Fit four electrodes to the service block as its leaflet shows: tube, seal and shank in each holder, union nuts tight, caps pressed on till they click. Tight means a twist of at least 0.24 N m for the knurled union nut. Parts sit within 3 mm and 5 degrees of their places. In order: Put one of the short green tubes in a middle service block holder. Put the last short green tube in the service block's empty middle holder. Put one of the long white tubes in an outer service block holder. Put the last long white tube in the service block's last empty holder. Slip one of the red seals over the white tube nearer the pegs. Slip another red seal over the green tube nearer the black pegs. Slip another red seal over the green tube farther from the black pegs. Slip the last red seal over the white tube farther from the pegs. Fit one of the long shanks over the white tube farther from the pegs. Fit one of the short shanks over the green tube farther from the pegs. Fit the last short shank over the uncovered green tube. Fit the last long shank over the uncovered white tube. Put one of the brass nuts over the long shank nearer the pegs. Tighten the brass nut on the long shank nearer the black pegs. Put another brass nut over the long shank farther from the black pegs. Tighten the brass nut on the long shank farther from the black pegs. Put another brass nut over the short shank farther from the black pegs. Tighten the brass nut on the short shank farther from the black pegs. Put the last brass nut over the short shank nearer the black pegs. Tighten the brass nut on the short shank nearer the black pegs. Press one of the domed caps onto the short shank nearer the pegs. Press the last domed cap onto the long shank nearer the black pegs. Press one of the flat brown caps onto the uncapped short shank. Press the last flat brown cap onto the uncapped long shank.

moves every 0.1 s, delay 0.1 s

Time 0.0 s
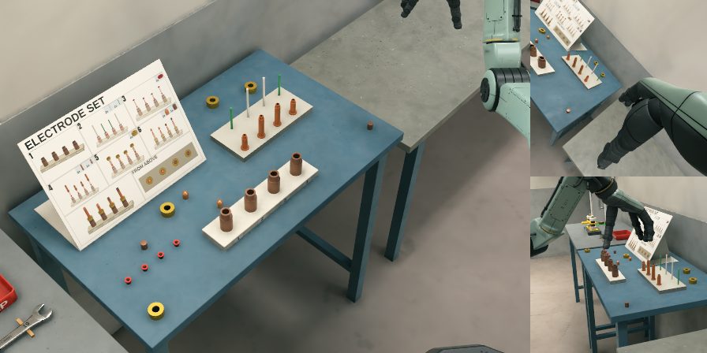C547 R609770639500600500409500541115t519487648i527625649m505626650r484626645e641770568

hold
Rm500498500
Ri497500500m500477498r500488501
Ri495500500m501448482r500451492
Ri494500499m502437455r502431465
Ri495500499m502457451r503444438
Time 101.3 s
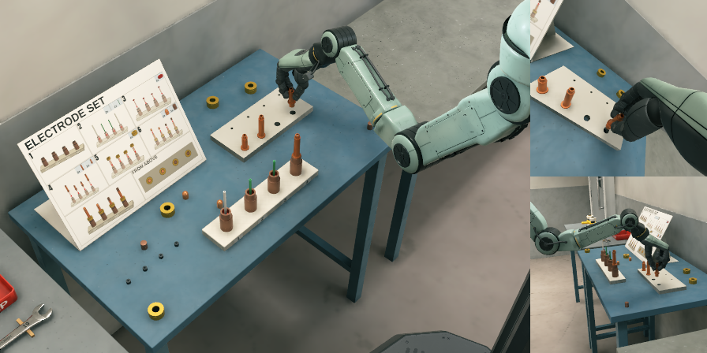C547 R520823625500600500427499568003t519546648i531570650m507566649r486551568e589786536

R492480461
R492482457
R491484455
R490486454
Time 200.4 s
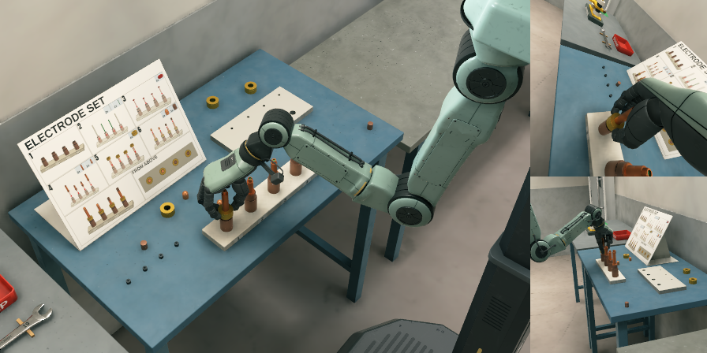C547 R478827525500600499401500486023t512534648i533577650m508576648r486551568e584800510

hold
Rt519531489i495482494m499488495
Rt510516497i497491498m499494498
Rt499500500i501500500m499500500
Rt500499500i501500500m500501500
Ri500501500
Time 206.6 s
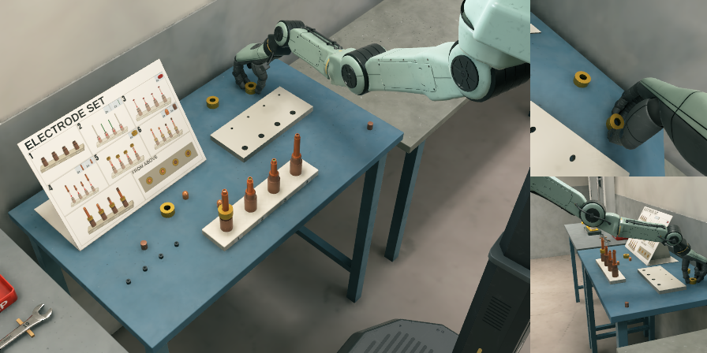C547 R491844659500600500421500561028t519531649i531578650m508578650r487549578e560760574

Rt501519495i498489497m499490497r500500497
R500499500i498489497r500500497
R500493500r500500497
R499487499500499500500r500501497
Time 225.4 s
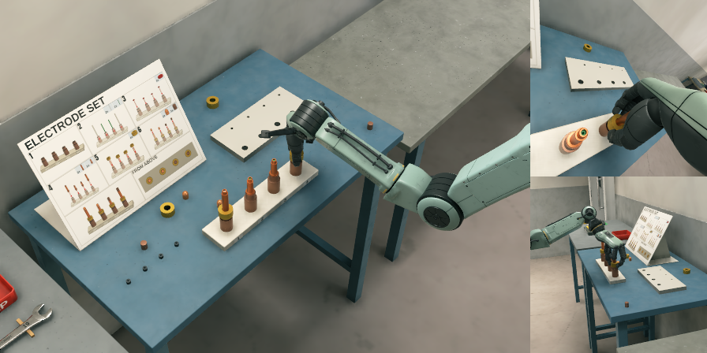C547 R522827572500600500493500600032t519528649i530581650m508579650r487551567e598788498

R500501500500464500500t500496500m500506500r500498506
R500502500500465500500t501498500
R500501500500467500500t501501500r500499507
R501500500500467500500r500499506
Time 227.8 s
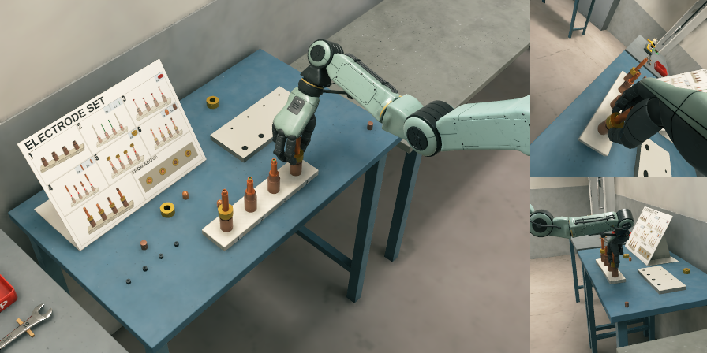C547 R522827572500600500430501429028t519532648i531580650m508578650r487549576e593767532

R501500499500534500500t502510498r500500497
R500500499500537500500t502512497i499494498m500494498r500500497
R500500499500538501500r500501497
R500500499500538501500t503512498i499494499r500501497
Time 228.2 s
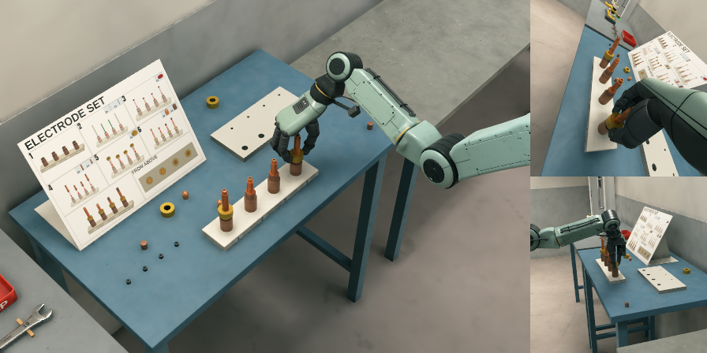C547 R522827572501600500403501474027t518532648i531580649m508577649r487549572e602780521

R499500499501538500500r500501497
R499500499501537500500
R499500499501535501500t503513497m500496499r500501498
R498500499501534501500
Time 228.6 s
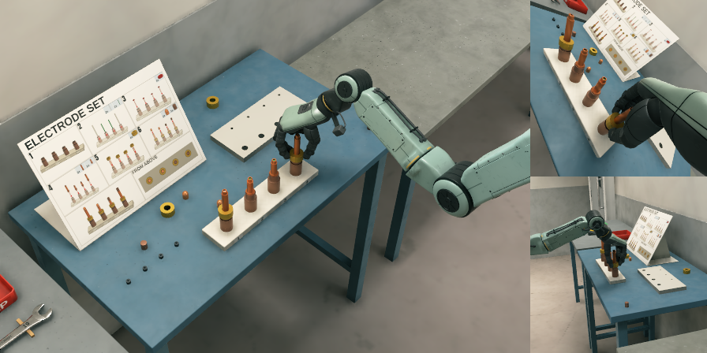C547 R522827572500600500405501531027t518532649i531579650m508577649r487550569e609789508

R498500499501533500500
R498500499500532500500t504513497r500501499
R498500499500532500500
R498500500501533500500
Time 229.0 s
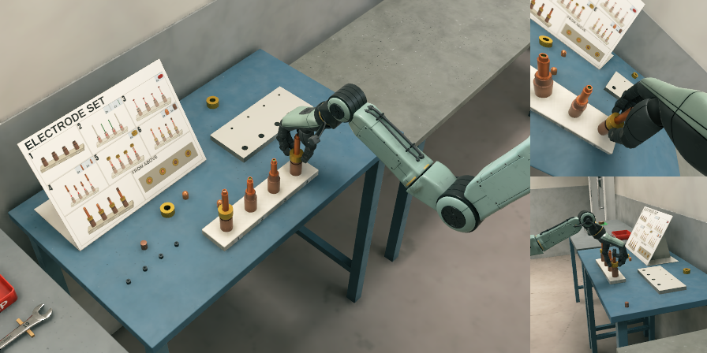C547 R522827572500600499432501573027t518532649i531579650m508577650r487551567e610792500

R497500500501534500500
R497500500501534499500
R497500500501535499500
R497500500500537500500t503509498i499496499m500497499
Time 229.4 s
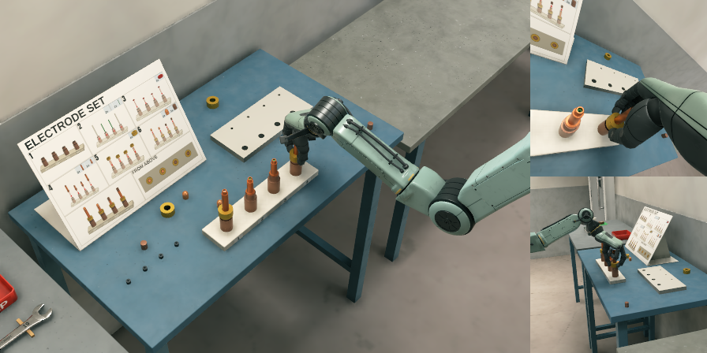C547 R523827572500600500477500597027t518532649i531579650m508577649r487552567e604791498

R497500501500539500500t501503500i500499500m500499500
R497500501501532499500t501500500i500501500m500501500
R497500501501502499500t501500500
R498500501500474499500t502500500i500502500m500501500
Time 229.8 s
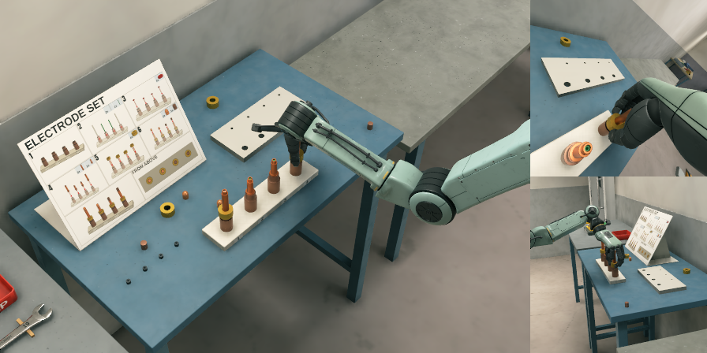C547 R522827572500600500523500597030t517529649i531580650m508579650r487552567e593785500

R500500500500464500500t501500500i500502500m500500499
R501499500500463501500t500498500i500504500m500503500
R501499500500464500500t500496499i500504500m500507500r500498504
R499500500500465500500t501497499r500497507
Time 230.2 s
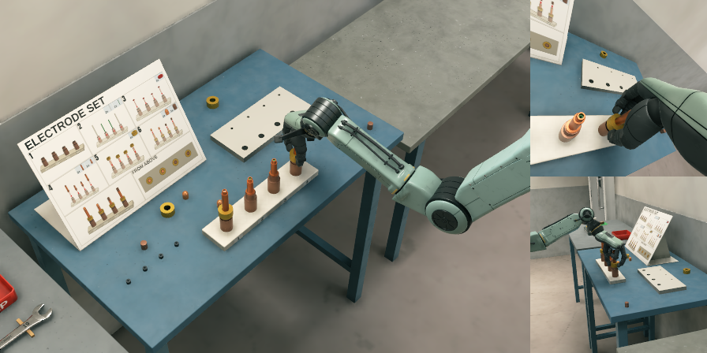C547 R522826572500600500471500596035t518527649i531583650m508581650r487551567e603790498

R499501500500466501500t501499500r500498509
R500500500500467501500t501501500i500501500r500499507
R501500500500467501500r500500505
R500500501499467501500
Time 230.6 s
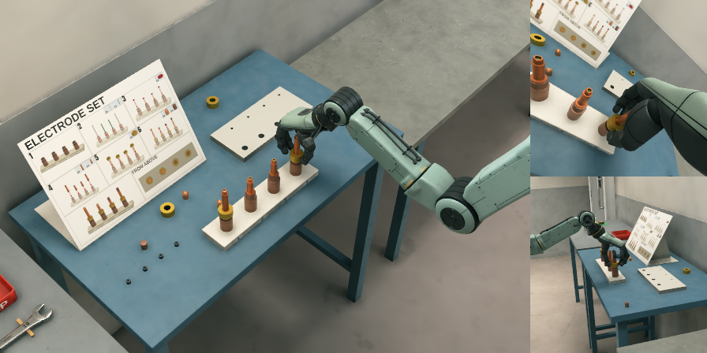C547 R522827572501600501427500568040t519526648i531585650m508586650r487548577e609792500

R500500500499467500500
R500500500499467500500r500500501
R499500500499465500500
R500499500499464501500
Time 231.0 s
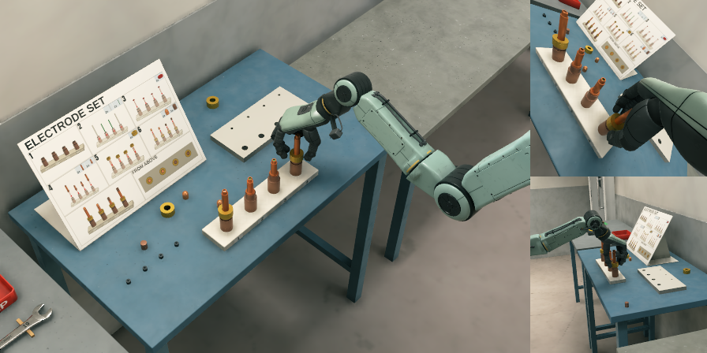C547 R522827572501600501403501524040t519526648i531586650m508586650r487548580e609790507

R500499501499463501500
R500500501499462500500
R499500500499461500500
R500499500499462500500t500501500i500499500m500499500
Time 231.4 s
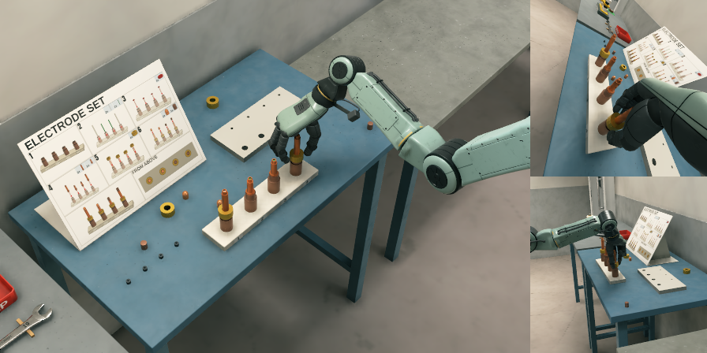C547 R522827572500600501405500467040t519526648i531586650m508586650r487548580e604782519

R500498500499465500500t500504500i500495500m500495500
R500499500500469500500
R500499499500476500500t500504500i500495500m500495500
R500499499499488499500t500503500i500495500m500495500
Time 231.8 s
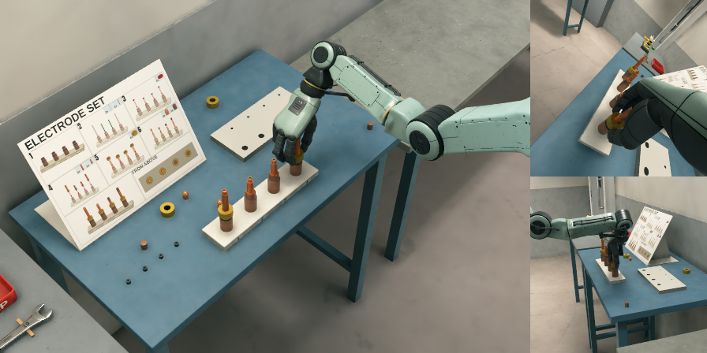C547 R522827572499600501433500425032t519530648i531581650m508581650r487548580e594769531

R500499500t500499500i500501500m500495500
Ri500499500m501500500
Rt500505499i499496499m500499499r500500499
R500500500500506500500t501508499i499495499m500497499r500500496
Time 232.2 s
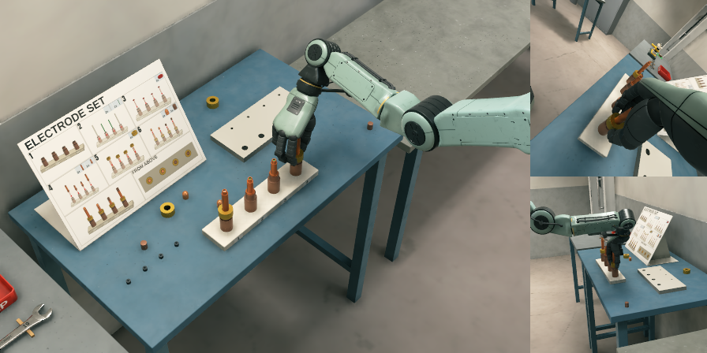C547 R522827572500600500438500421031t519529648i531580650m508579650r487548580e591764533

R500500500500518500500t501506499m500497499
R500500500501527500500t501507499i500495499m500497499r500500496
R501500500501532500500t501509499m500496499r500500497
R501500500500536501500t501510498i499494498m500496498r500500497
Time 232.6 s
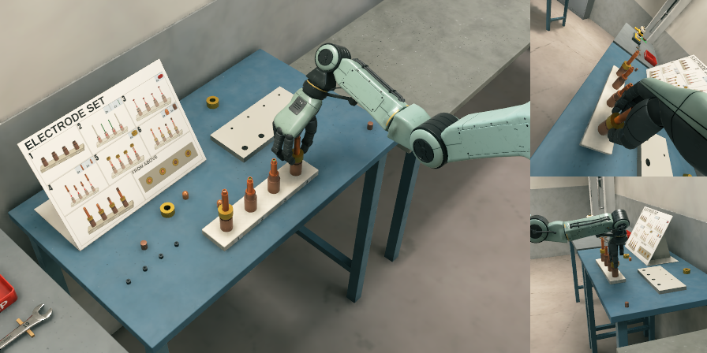C547 R522827572501600500418501443029t519531648i531579650m508578650r487549575e596772528

R500500500500538501500t502511497i499493498m500495498r500501497
R500500500500538500500t502511497r500501497
R499500500500537500500r500501497
R499500499501536500500r500501497
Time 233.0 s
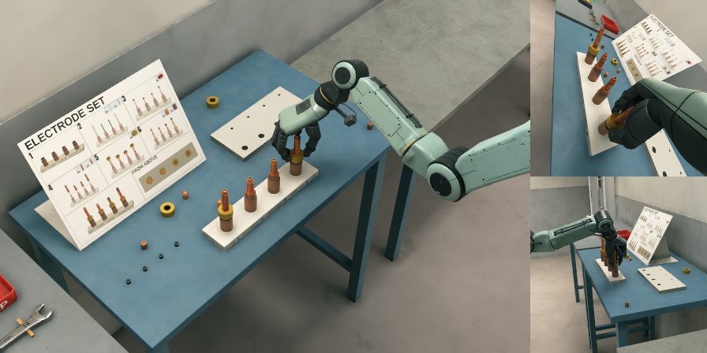C547 R522827572501600499400501498028t519532648i532579650m508578649r487550571e606785515

R499499499501535500500t503512498
R499499499501534500500r500501498
R499500500501533500500
R499500500501533500500
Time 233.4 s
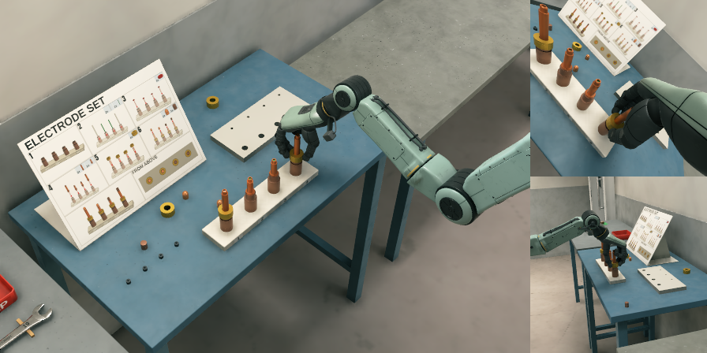C547 R522827572500600499413501550028t518531648i532579650m508578649r487551568e610791504

R498500499501532500500
R498500499501532500500
R498500500501533500500
R498500500501533499500
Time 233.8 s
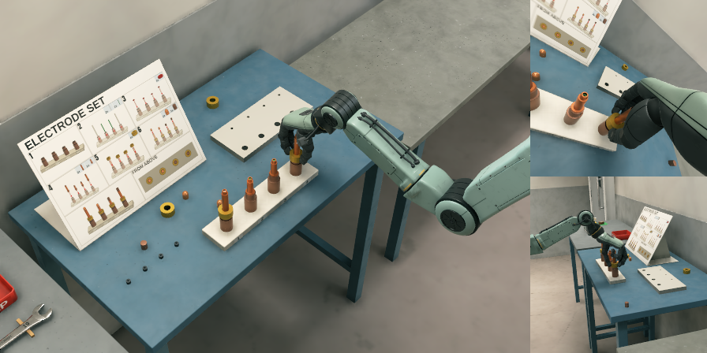C547 R522827572499600500448500585028t518531649i531578650m508577649r487551568e608793499

R497500500500534499500
R497500500500536499500t504511498i498495499m500497499r500501500
R498500500500538499500t502505499i499498500m500499500
R498500501500538499500t501500500i501500500m500501500r500499500
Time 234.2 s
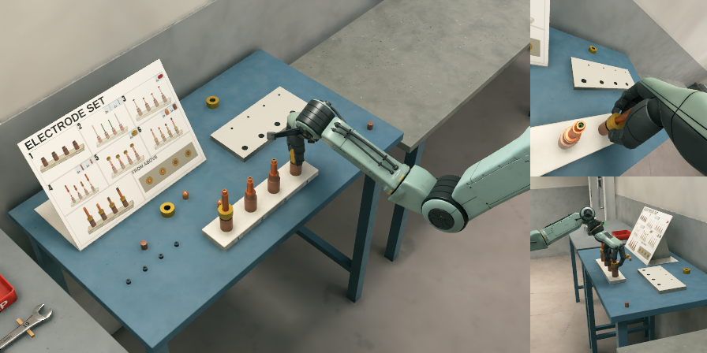C547 R522827572499600499500501600028t518531649i531578650m508577649r487552567e600789498

R498500501501515499500t501500500i501501500r500499500
R498500500500483499500t501500500m500501500
R500500500500466499500i500502500
R501499500500462499500t500498500i500503500m500501500
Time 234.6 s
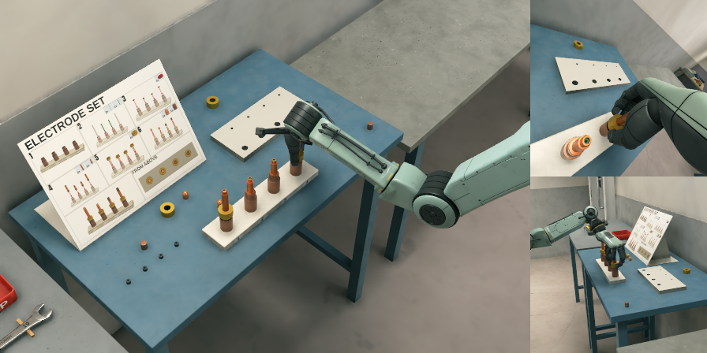C547 R521827572500600500504500600032t519528649i532579650m508580650r487551567e596787499

R501500500500463500500t500496500i500505500m500506500r500500502
R500501500500464500500i499505500r500499506
R500501500500465500500t501499500r500499506
R500500500500466501500t501501500r500499507
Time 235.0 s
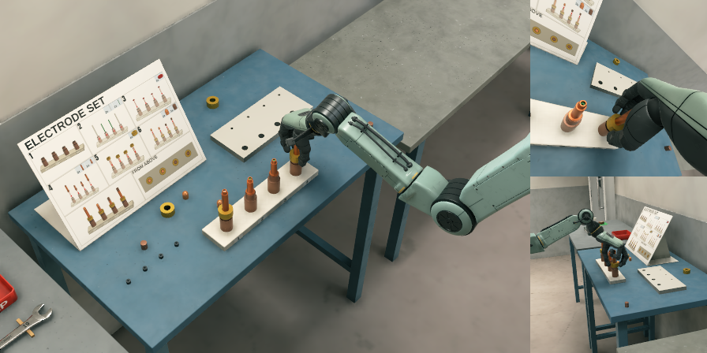C547 R522827572501600500451500587041t519525649i531585650m508585650r487550572e606792498

R500500500499467501500r500499506
R500500500499468500500r500499505
R500500500500467500500
R500501500499466500500
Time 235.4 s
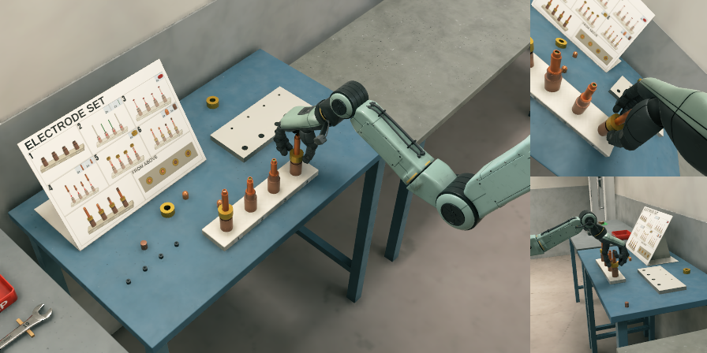C547 R522827572501600501415500553040t519526649i531585650m508585650r487549579e610792502

R500500501499465500500
R500500501499464500500
R500500500499463500500
R500500500499462500500
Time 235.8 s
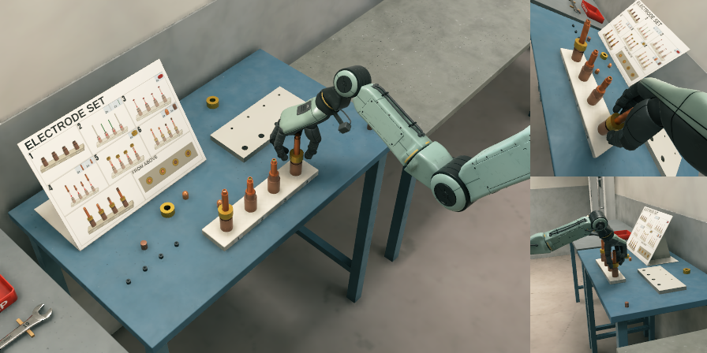C547 R522827572501600501400501502040t519526649i531585650m508585650r487548579e607788511

R500499500499461500500
R500499500499461500500t500501500
R500499500499464500500t500504500i500496500m500496500
R500499500499468500500t500506500i500495500m500495500
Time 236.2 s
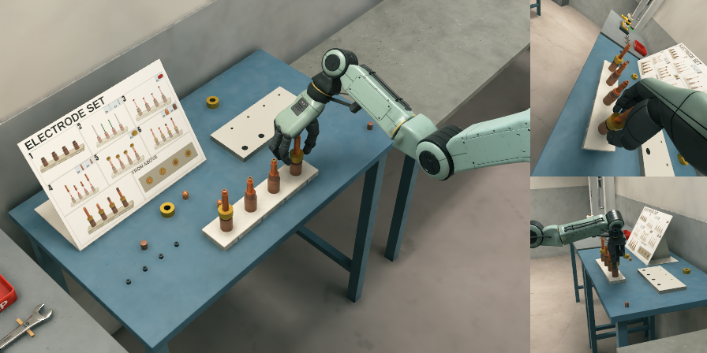C547 R522827572500600501416500446039t519527649i531585650m508585650r487548579e600777524

R500499500499472500500t500505500i500495500m500495500
R500499500499483500500t500505500i500495500m500495500
Rt500499500i499500500m500495500
R500499499500499499500t500502500i500499500m500499500
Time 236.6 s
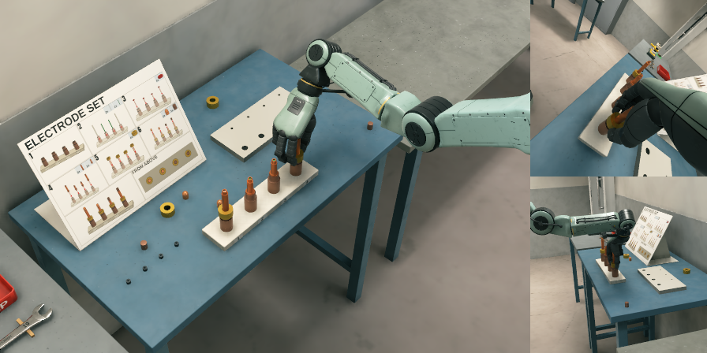C547 R522827572499600500438499422030t520531649i531581650m508579650r487548579e592765533

Rt500507498i500496499m500499499r500500499
R500500500500500500500t500512497i500494498m500497498r500500496
R500500500500503500500i499495499
R500499500500513500500m500496499r500500496
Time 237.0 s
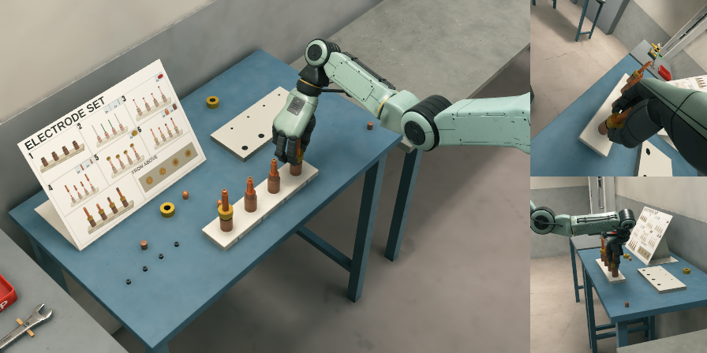C547 R522827572500600500438500422028t520532649i531580650m508579650r487549577e591764533

R500499500500524500500i499495499r500500497
R500499500501530500500t501511498i499494499r500500497
R500500500501534500500m500495498r500501497
R499500500500537501500t502514497i499493498m500494498r500501497
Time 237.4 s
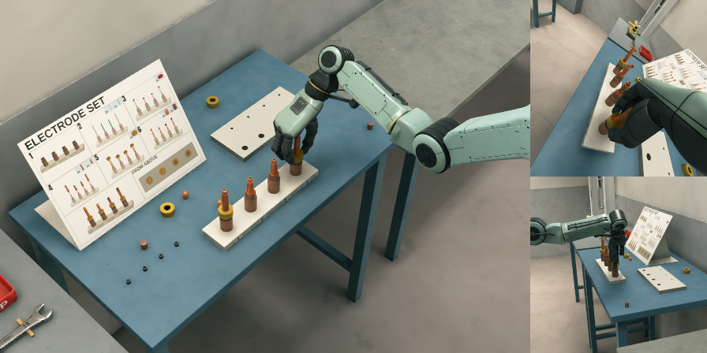C547 R522827572501600500413501450028t519532649i531580650m508579650r487549573e598774527

R499500500500538501500r500501497
R499500500501538500500r500501497
R499500500501537500500t503514497
R499500499501536500500r500501498
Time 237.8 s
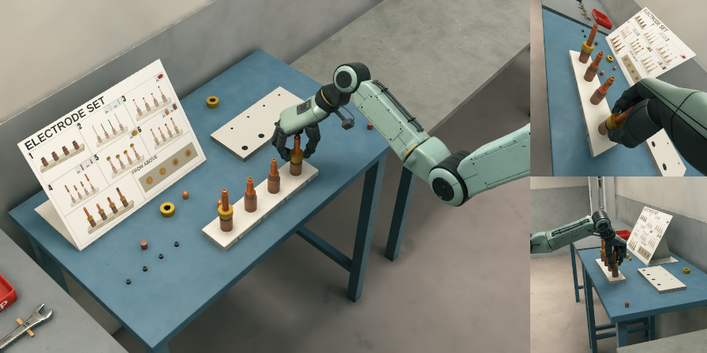C547 R522827572500600500400500507027t519532649i531579650m508578649r487550569e607786513

R499499500501534500500
R499499500501533500500
R498500500500533500500
R498500500500532500500
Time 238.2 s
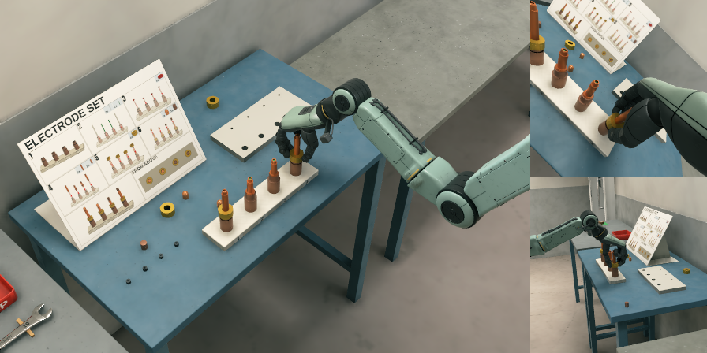C547 R522827572500600499417500556028t519531649i531579650m508578649r487551567e610792503

R498499500501532500500
R498500500501533499500
R498500500501533499500
R498499501501534499500
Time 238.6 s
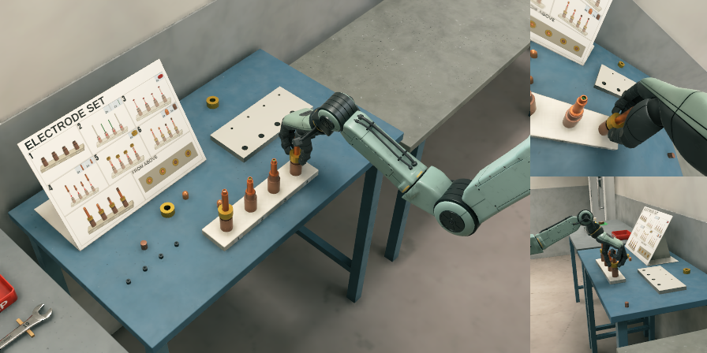C547 R522827572499600499455500589027t519531649i531578650m508578649r487551567e608792498

R498499501500536499500
R498500501500537499500t503509498i499497499m500497499
R498500501500538499500t501502500i500499500m500499500
R498499501500526499500t501500500i500501500m500501500
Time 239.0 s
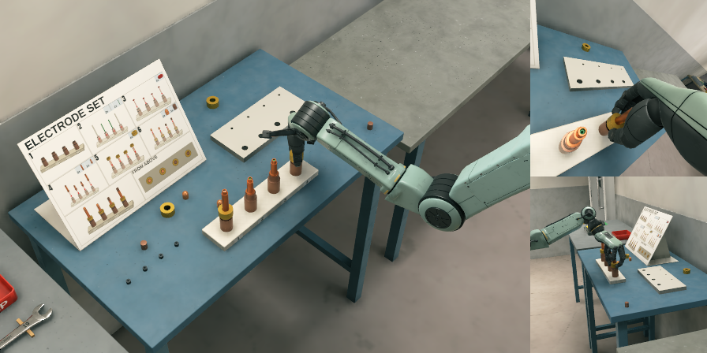C547 R522827572499600500509500600028t518531649i531578650m508578650r487551567e599789498

R498499501500496498500t501500500
R500500500500471498500t501500500i500502500m500501500
R502500499500463499500t500500499i500502500m500501500
R502501500500463500500t499497499i500505500m500504499
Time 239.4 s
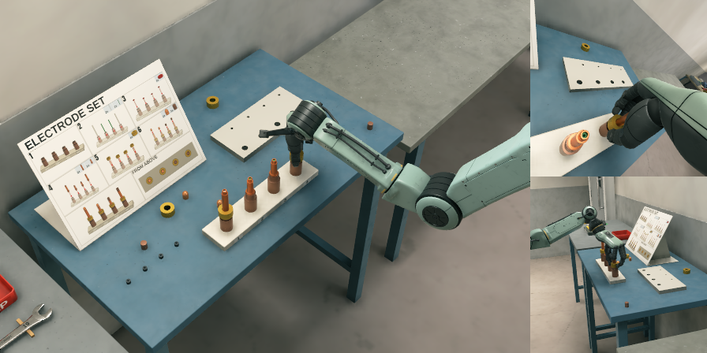C547 R521827572500600500495500600032t519528649i531580650m508580650r487551567e597788499

R500501500500464500500t500496499i500505500m500506499r500498505
R500501500500465500500t501498500m500505500r500497507
R500501500500466500500r500498509
R501501500499467500500r500500507
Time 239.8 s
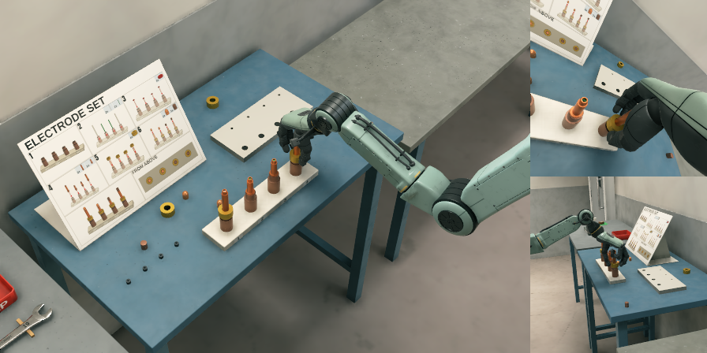C547 R522827572500600501444500583041t519525648i531585650m508586649r487548573e607792498

R501501500499467500500t500501500
R500501501499467500500r500500502
R500501501499467500500r500500501
R500501500499466500500r500500501
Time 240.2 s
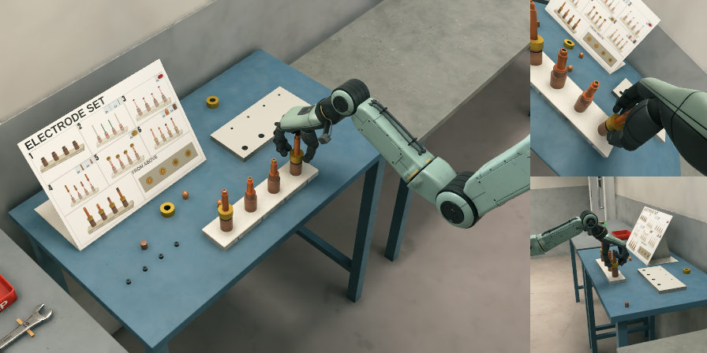C547 R522827572501600501411500546040t519526649i531585650m508586650r487548579e610792503

R500500500499464500500
R500500500499463500500i500501500
R500501500499462500500
R500501500499462500500
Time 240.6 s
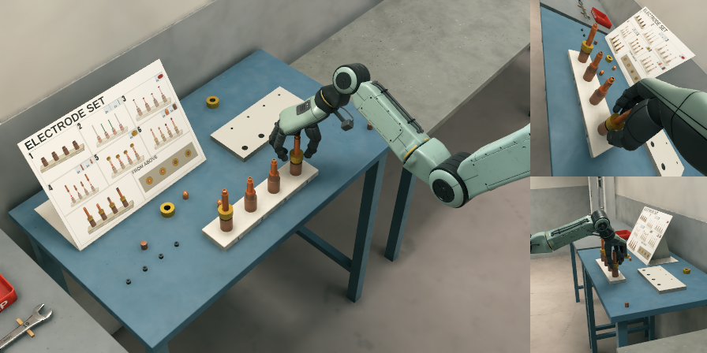C547 R522827572500600501400500493040t519526649i531586650m508586650r487549580e607787513

R500500500499462500500
R501499500499463500500t500502500i500499500m500498500
R501499500499465499500t500505500i500496500m500496500
R500499500499468499500m500496500
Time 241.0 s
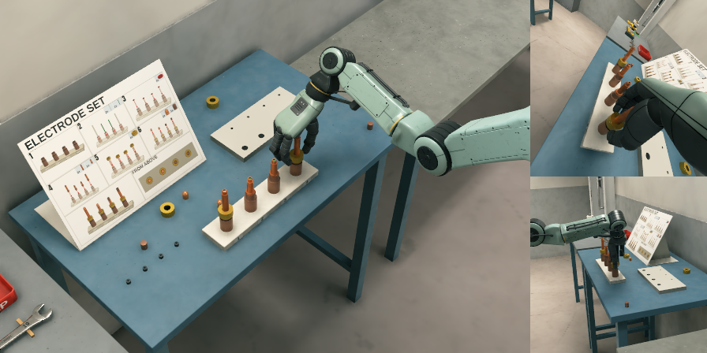C547 R522827572500600501420500440038t519527649i531585650m508585650r487549580e599775526

R500499499499478500500t500504500i500496500m500496500
R500499499499491500500t500504500i500496500m500496500
Rt500499500i500496500m500496500
Ri500501500m500496500
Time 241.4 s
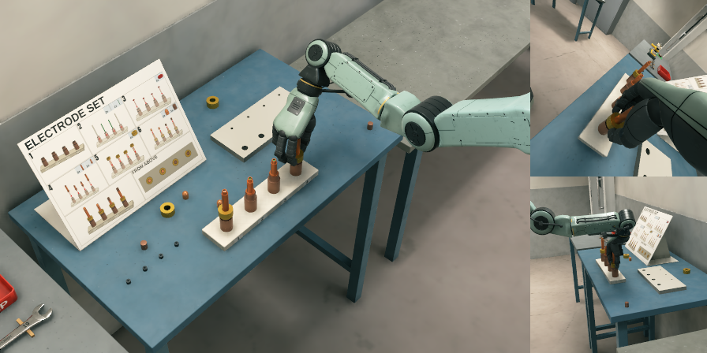C547 R522827572500600500438500421030t520531649i531581650m508579650r487549580e591765533

Rt500503499i500499500m500499500
R500500501500508500500t501509498i499497499m500499499r500500498
R500500501500520500500t501510498m500499499r500500496
R501500500500528500500t501508499m500498499
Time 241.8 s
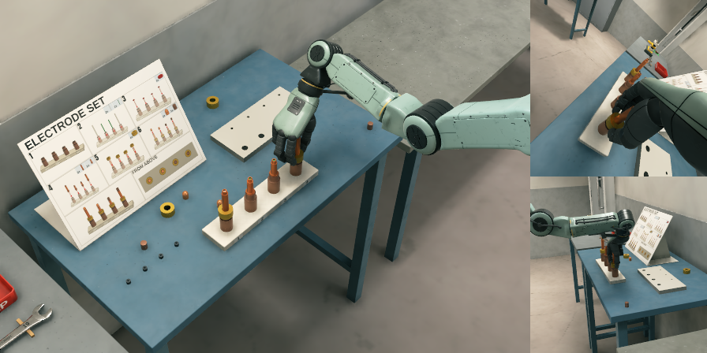C547 R522827572500600500431500428029t519532648i531580650m508578650r487549578e592766532

R500500499501533500500t501508499i499496499m500497499r500500496
R500500499501537500500t501510498i499495499m500496499r500500497
R499500499500538500500t502511498i499494499r500500497
R499500500500538500500t502513497m499495498r500501497
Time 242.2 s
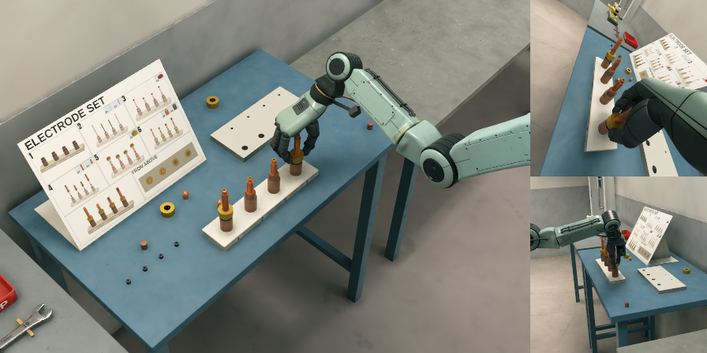C547 R522827572501600500404501472028t519532649i531580650m508578650r487549573e602780521

R499500500501537501500r500501497
R499500499501536501500r500501497
R499500500501535500500r500501497
R498500500501534500500
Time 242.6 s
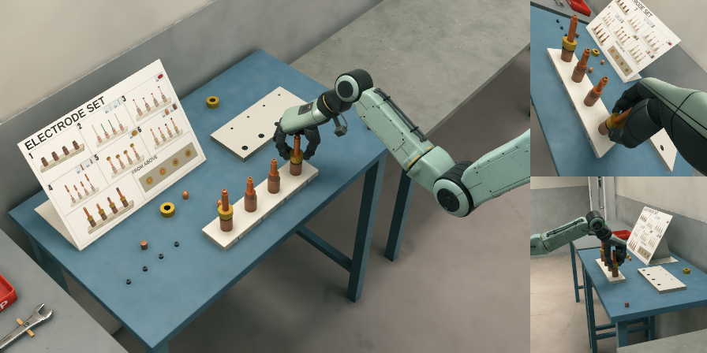C547 R522827572500600499404500528027t519532649i531580650m507578649r487550570e609789509

R498500500501533500500r500501498
R498500500501532500500
R498500500501532500500
R498500500500533500500
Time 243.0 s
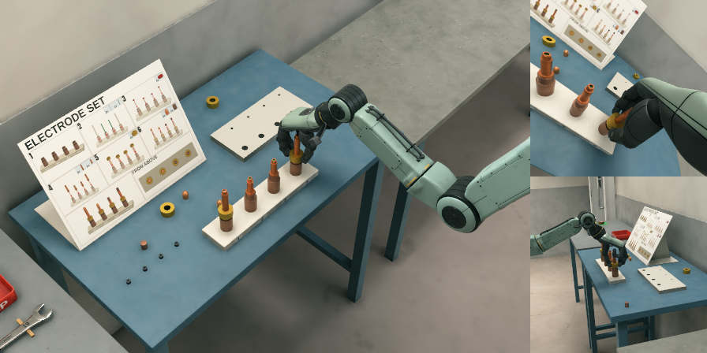C547 R522827572500600500430500571027t518532649i530579650m507577649r487551567e610792500

R498500501500533499500
R498500501501534499500
R498500501501535499500
R498500501500536499500t503511498i500496499m500497499
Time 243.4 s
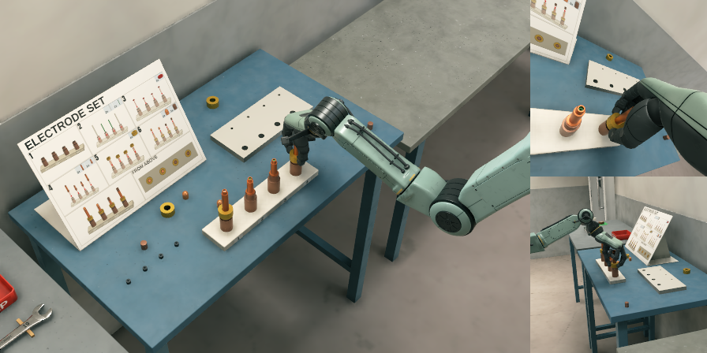C547 R522827572499600500475500597027t518532649i530579650m507577649r487551567e605792498

R498500501500538499500t501504500i500499500m500499500
R498500501501535499500t501500500i500501500m500501500
R498500501501509499500t501500500
R498500501500478499500t501500500i500502500m500501500
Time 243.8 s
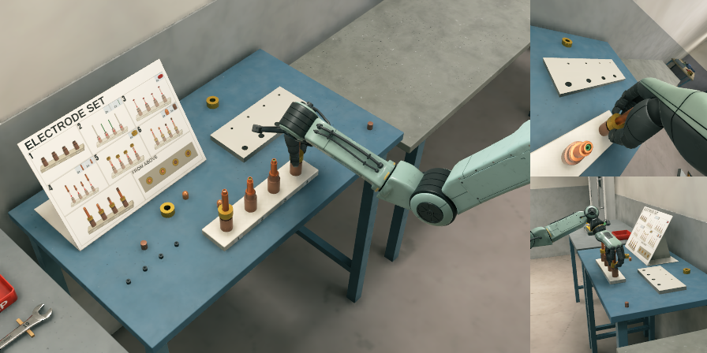C547 R522827572499600500524500597030t517530649i531579650m507579649r487551567e594786499

R501500500499465499500t501500500m500501500
R502499500500463499500t500498499i500503500m500502500
R500500500500463500500t500497499i500504500m500506500r500499503
R499501500500464500500t501497499r500499506
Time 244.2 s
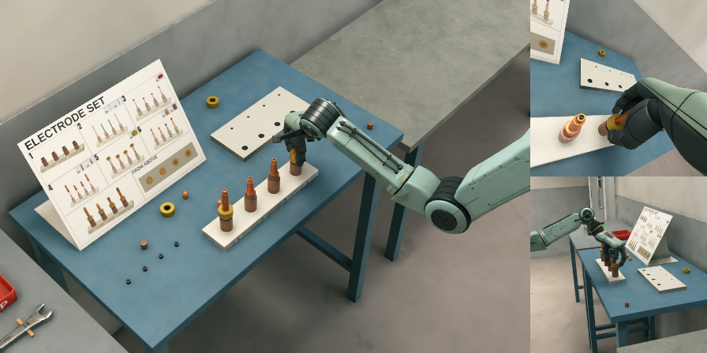C547 R522827572501600500473500596035t518528649i531582650m507581649r487551567e602790498

R500501500500466501500t501499500i500502500m501503500r500499506
R501500500500467501500i500501500m501501500r500499507
R501499500500467500500r500499506
R500500500499467500500r500499505
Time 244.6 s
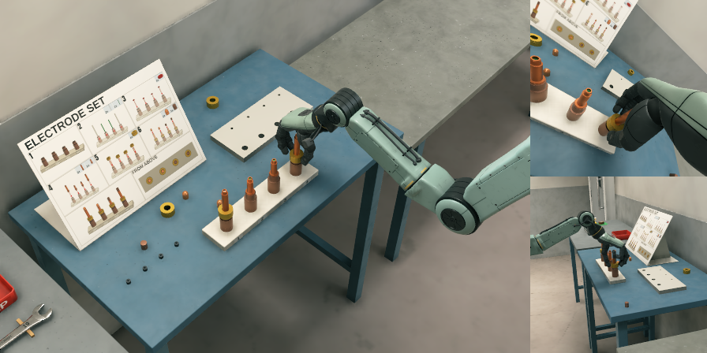C547 R522827572500600501429500570040t519526648i531585650m508585649r487549576e609793499

R499501501499467500500
R499501501499467500500
R500500500499465500500
R501500500499464500500
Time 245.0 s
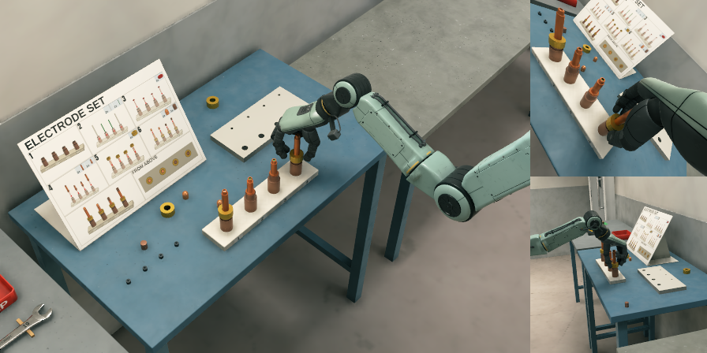C547 R522827572501600500404501527040t519526648i531585650m508585649r487548579e609790506

R500500500499463500500
R500500500499462500500
R500499501499461500500
R500499501499462500500i500499500
